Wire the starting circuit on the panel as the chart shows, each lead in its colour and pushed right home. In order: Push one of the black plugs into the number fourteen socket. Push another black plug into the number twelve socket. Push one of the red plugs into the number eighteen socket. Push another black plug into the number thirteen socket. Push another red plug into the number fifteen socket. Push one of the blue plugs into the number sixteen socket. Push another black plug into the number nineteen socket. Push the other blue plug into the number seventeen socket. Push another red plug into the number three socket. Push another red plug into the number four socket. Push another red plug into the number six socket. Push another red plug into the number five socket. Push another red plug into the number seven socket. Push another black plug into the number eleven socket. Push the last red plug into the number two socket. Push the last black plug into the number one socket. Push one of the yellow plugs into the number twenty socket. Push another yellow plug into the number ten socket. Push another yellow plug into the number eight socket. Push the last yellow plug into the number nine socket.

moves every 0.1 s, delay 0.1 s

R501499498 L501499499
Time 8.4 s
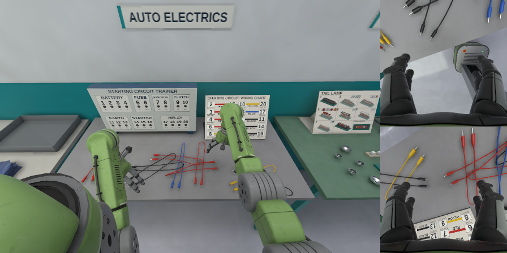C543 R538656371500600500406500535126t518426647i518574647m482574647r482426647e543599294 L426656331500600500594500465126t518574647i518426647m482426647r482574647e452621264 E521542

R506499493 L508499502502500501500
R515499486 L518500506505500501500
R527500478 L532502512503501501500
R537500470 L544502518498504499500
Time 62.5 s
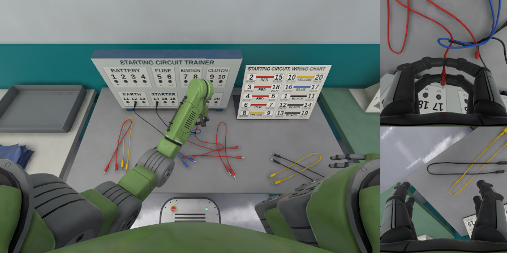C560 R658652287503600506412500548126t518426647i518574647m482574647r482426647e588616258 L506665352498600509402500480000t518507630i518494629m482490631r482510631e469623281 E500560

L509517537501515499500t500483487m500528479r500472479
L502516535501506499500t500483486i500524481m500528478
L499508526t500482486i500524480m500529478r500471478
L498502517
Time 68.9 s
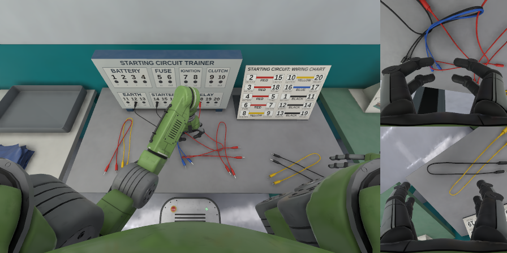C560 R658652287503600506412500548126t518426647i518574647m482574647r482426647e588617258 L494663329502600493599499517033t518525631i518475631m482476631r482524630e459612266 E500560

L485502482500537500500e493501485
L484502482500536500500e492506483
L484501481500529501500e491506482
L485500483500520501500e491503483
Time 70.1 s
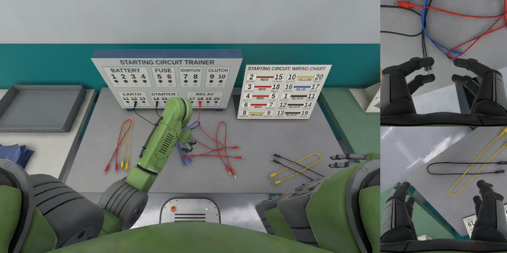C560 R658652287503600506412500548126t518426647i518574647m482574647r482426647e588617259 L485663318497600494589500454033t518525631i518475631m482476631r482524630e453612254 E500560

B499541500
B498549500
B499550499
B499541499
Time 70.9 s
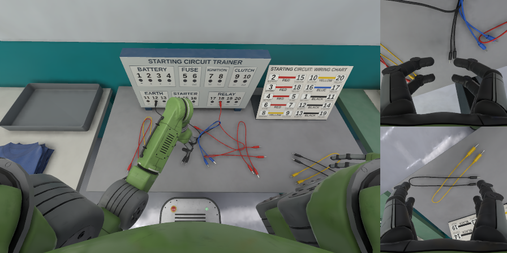C560 R660651287504600506412500548126t518426647i518574647m482574647r482426647e592617259 L487663318498600494589499454033t518525631i518475631m482476631r482524630e456612254 E500560

hold
hold
hold
hold
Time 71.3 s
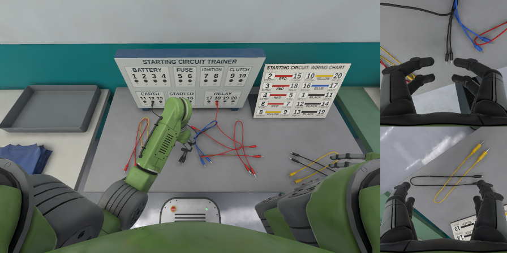C560 R657652288503600506412500548126t518426647i518574647m482574647r482426647e587617259 L484663318497600494589500454033t518525631i518475631m482476631r482524630e452612254 E500560

hold
hold
hold
L502511497
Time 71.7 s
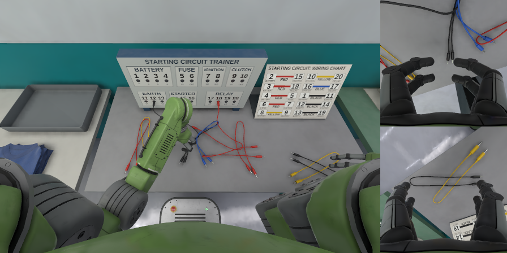C560 R658652288503600506412500548126t518426647i518574647m482574647r482426647e588617259 L485663318497600494589499454033t518525631i518475631m482476631r482524630e453612254 E500560

L503523495
L504534493500501500500
L506536493
L506530494
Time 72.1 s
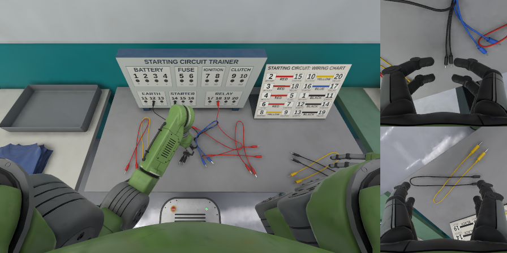C560 R658651288503600506412500548126t518426647i518574647m482574647r482426647e588617259 L487673317497600493588500453033t518525631i518475631m482476631r482524630e453616253 E500560

L505520495
L502509497
hold
hold
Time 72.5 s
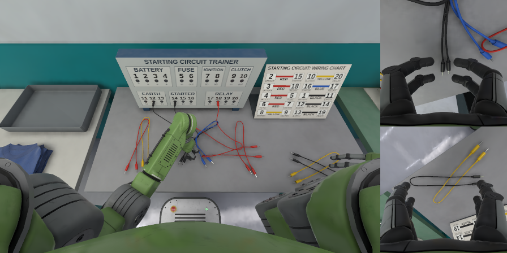C560 R658652287503600506412500548126t518426647i518574647m482574647r482426647e588617259 L489681315497600494588500453033t518525631i518475631m482476631r482524630e453620252 E500560

L498500499
hold
hold
L497506498498501492500t500493500i500505500m500505500r500495500
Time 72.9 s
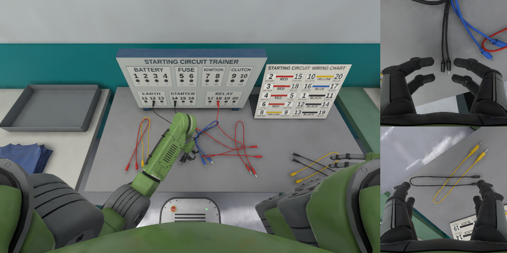C560 R658652288503600506412500548126t518426647i518574647m482574647r482426647e588617259 L489681315497600494588500453033t518525631i518475631m482476631r482524630e453620252 E500560

L494512496496501484500
L492516494494500480500i500505500m500505500r500495500
L493515494495499480500i500505500m500505500r500495500
L495514496497500487500t500499500i500505500m500505500r500495500
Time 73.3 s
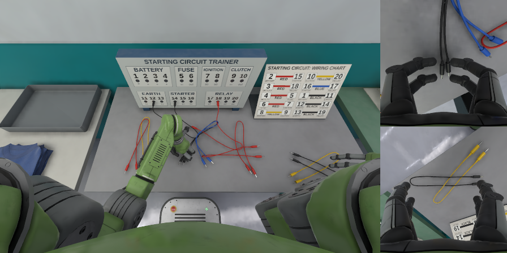C560 R658652288503600506412500548126t518426647i518574647m482574647r482426647e588617259 L487686314518598488586478453022t518518631i518480631m482481631r482519630e450623249 E500560

L498511498499500495500t500499500i500505500m500505500r500495500
L500508499t500497500i500505500m500505500r500495500
L499506499t500497500i500505500m500505500r500495500
L497503501500502500500t500496500i500505500m500505500r500495500
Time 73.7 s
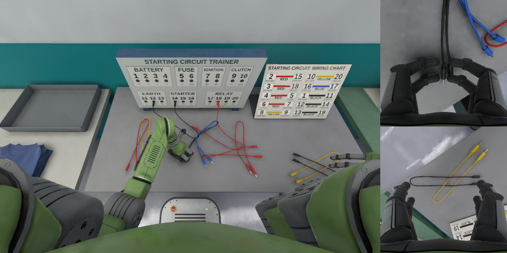C560 R658652288503600506412500548126t518426647i518574647m482574647r482426647e588617259 L487690313525596486584471454014t518516631i518486631m482486631r482514631e449625248 E500560

L494500503500505500500t500496500i500505500m500505500r500495500
L490499505500509500500t500496500i500505500m500505500r500501500
L487500508500513500500t500496500i500505500m500500499r500501500
L487500509500514500500t500496500i500505500m500500499
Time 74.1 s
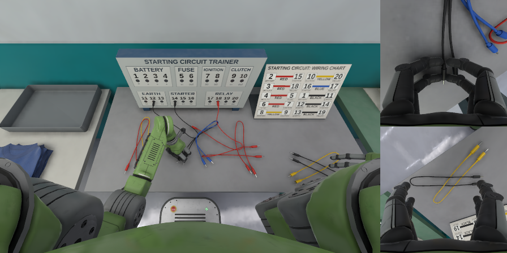C560 R658652288503600506412500548126t518426647i518574647m482574647r482426647e588617259 L484690315524596483579471447003t518511631i518492631m482491631r482512631e449625250 E500560

L488500509500513500500t500496500
L491500507500509500500t500496500
L494499504501506501500t500503499i500494499m500498500r500499499
L497495501505503505500t500510500i500488499m500492500r500505499
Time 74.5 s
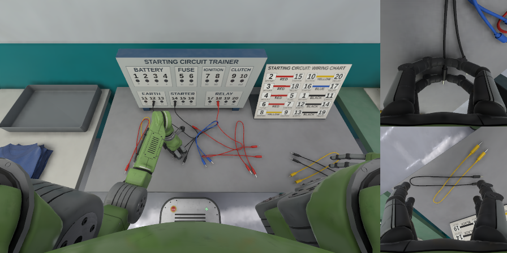C560 R658652287503600506412500548126t518426647i518574647m482574647r482426647e588617258 L480691318521596480570471435000t518507631i518494632m482490630r482513631e450623256 E500560

L500491499509501510500t500515499i500484499m500487500r500511499
L506486500511500517500t500513501i500485500m500487500r500512500
L509483503510499520500t500508500i500491500
L508486503507499514500m500496500
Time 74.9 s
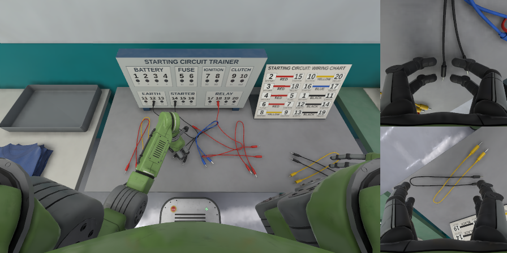C560 R658652287503600506412500548126t518426647i518574647m482574647r482426647e588617259 L481687319504600491572491431028t518523631i518478631m482478631r482522630e451622253 E500560

L503492502r500501500
L499498500500500501500
L498499499
hold
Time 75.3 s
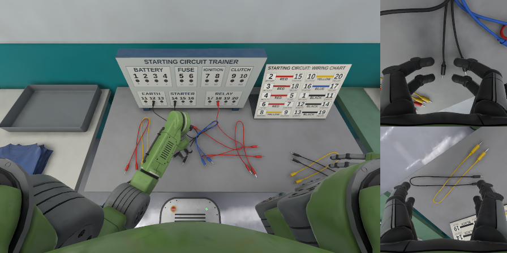C560 R658652287503600506412500548126t518426647i518574647m482574647r482426647e588617258 L482684320495600495573500432033t518525631i518476631m482476631r482525630e452621253 E500560

hold
L500506499500501500500t500496500i500503500m500503500r500497500
L500512500500502500500t500494500i500505500m500505500r500495500
L499515499500503500500i500505500
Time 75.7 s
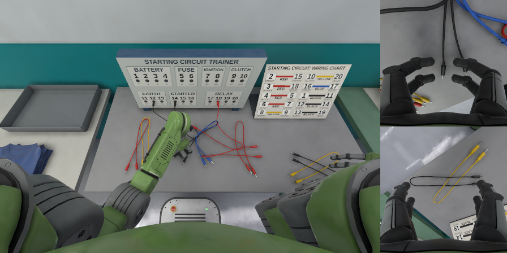C560 R658652288503600506412500548126t518426647i518574647m482574647r482426647e588617259 L482685320495600495572500431030t518523631i518477631m482477631r482523630e452621254 E500560

L499514499501503499500t500500499i500502499m500502499r500498499
L499512499t500495496i500510495m500510495r500490495
L499510500t500498500i500504500m500504500r500496500
L499507499t500497501i500503501m500503501r500497501
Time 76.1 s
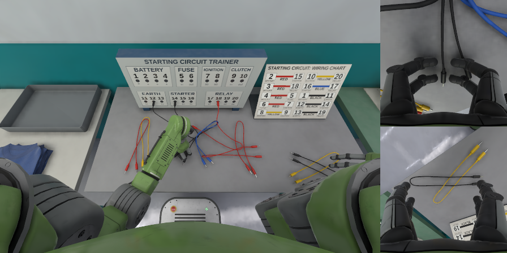C560 R658652287503600506412500548126t518426647i518574647m482574647r482426647e588617259 L482691320495600495570500429017t518518629i518484628m482484628r482516628e452623253 E500560

L499505499t500498502m500500503r500500503
L499503499t500499500i500504499m500504499r500496499
Lt500494497i500512495m500512494r500488494
Lt500490495i500517491m500517490r500483490
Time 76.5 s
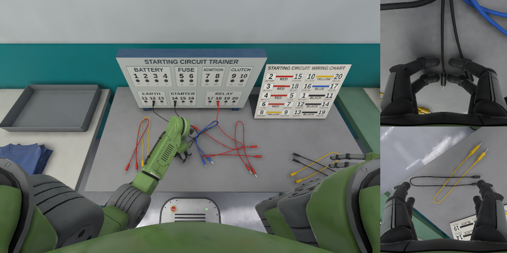C560 R658652288503600506412500548126t518426647i518574647m482574647r482426647e588617259 L482692321496600496570500429012t518515629i518487629m482487630r482514630e452624254 E500560

Lt500489495i500516491m500516491r500484491
Lt500486492i500519487m500524483r500476483
L499501499500500501500t500486492i500519487m500525483r500475483
Li500519487
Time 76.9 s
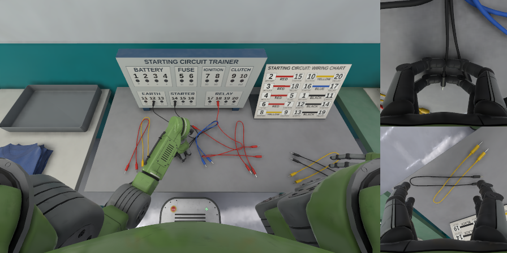C560 R658652288503600506412500548126t518426647i518574647m482574647r482426647e588617259 L482693320496600495570500429000t518510627i518495626m482489628r482511628e452624253 E500560

Lt501486492i500520487m500526483r500474483
Lt501485491i500520486m500526482r500474482
Li500521485r500473481
Lm500527481
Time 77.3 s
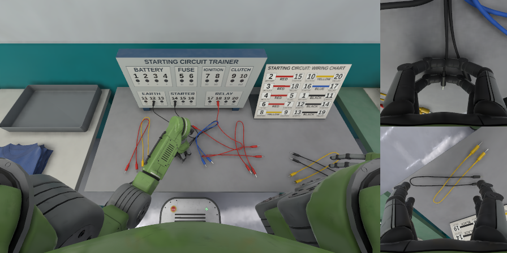C560 R658652288503600506412500548126t518426647i518574647m482574647r482426647e588617259 L482692321495600496570500429000t519509628i518496627m482490629r482511629e453624254 E500560

Lt500485491
hold
Lt499485490i500521484m500527480r500472480
L498500499
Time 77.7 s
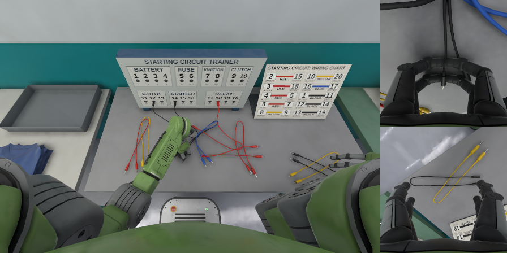C560 R658652288503600506412500548126t518426647i518574647m482574647r482426647e588617259 L482692321495600496570500429000t519508628i518495627m482490630r482511629e453624254 E500560

L498491498i500522483
L499480498500498500500t501484489m500528479
L499471499500488500500r500472479
L499469500500476500500
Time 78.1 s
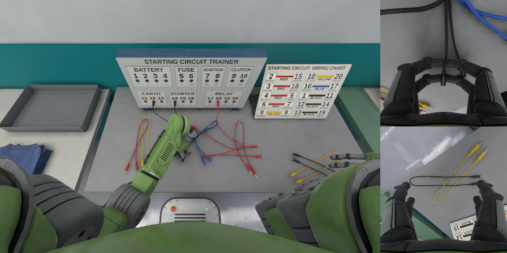C560 R658652287503600506412500548126t518426647i518574647m482574647r482426647e588617258 L482687320495600495572500431000t518508629i518495628m482490630r482510630e452623253 E500560

L497472501499468500500i500523482
L495476503499464500500r500471478
L493479506499463500500t500484488
L492483507500463500500m500528478
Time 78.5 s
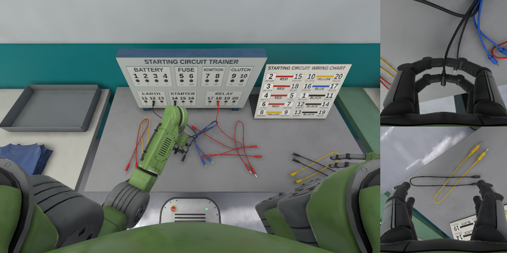C560 R658652288503600506412500548126t518426647i518574647m482574647r482426647e588617259 L481676321498600493595500470000t519508629i518495628m482490630r482511631e452620254 E500560

L490486509500463500500
L489488509499462500500m500529478
L488490511499462500500
L488493511499463501500i500523482
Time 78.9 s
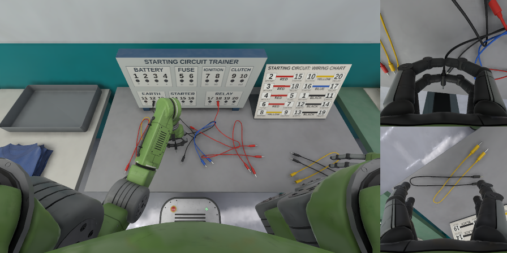C560 R658652287503600506412500548126t518426647i518574647m482574647r482426647e588617259 L478671325502600493597499523000t519508629i518495628m482490630r482511631e452620257 E500560

L488494511500463501500
L488495510500463500500
L487494511500463500500
L487495510500463500500
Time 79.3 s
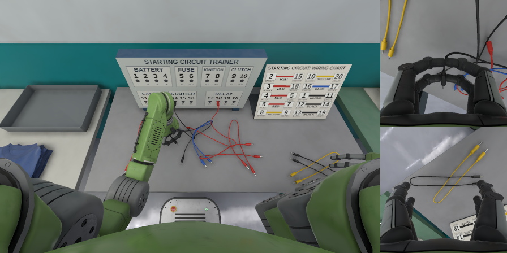C560 R658652287503600506412500548126t518426647i518574647m482574647r482426647e588617258 L473669330506600494572500569000t519508630i518496628m482490631r482511631e452621260 E500560

L488495510500463500500t500483487i500523482r500470477
L488495510501463500500
L488494511500462500500
L488494511500462500500
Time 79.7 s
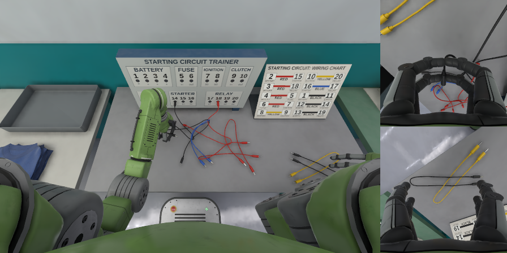C560 R658652287503600506412500548126t518426647i518574647m482574647r482426647e588617258 L468666334508600498527500596000t519508630i518496629m482490631r482511631e451623262 E500560

L489495511500463500500m500529477
L489496510501463500500
L488496512501462500500
L488497512500462499500
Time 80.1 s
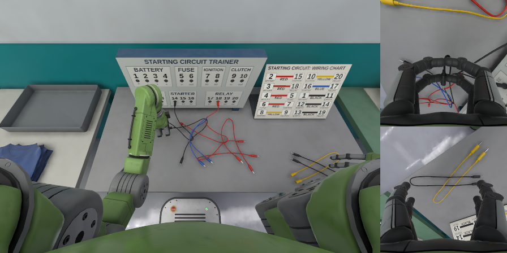C560 R658652287503600506412500548126t518426647i518574647m482574647r482426647e588617258 L464665339508600503475500597000t519508630i518496629m482490631r482511631e450626265 E500560

L489497513500462499500
L489498514500463500500
L489498516501463500500
L490500516501463500500i500523481
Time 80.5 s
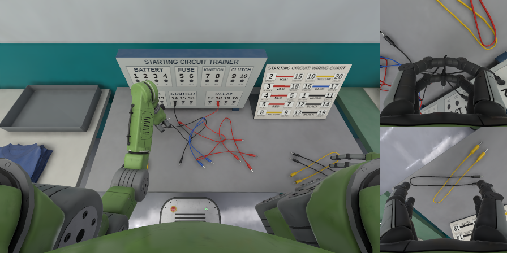C560 R658652287503600506412500548126t518426647i518574647m482574647r482426647e588617258 L460664346506600506429500570000t519507630i518496628m482490631r482511631e450627269 E500560

L492502517501462500500
L493504519500462500500t499483486i500523482
L495508522500464500500m500530477
L497511525501467500500
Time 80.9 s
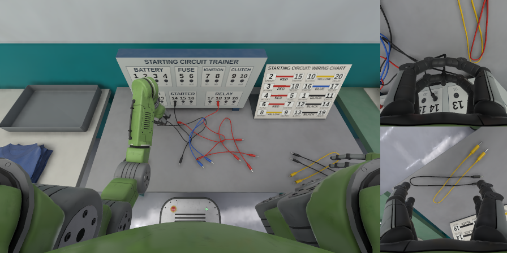C560 R658652287503600506412500548126t518426647i518574647m482574647r482426647e588617258 L457665353502600509403500524000t519507630i518497628m482490631r482511631e450629274 E500560

L499514529501479500500r500469476
L499514532m500530476
L499509527501499500500r500469475
L499504519t501483487
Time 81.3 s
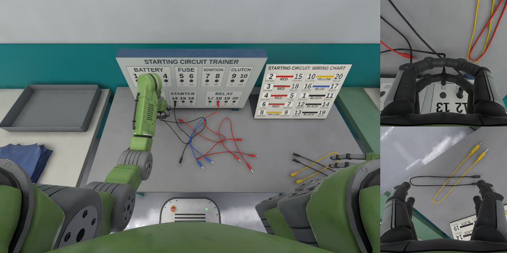C560 R658652287503600506412500548126t518426647i518574647m482574647r482426647e588617258 L456671366499600509400500499000t518507630i518497628m482490632r482511632e450627284 E500560

L500500509
hold
hold
hold
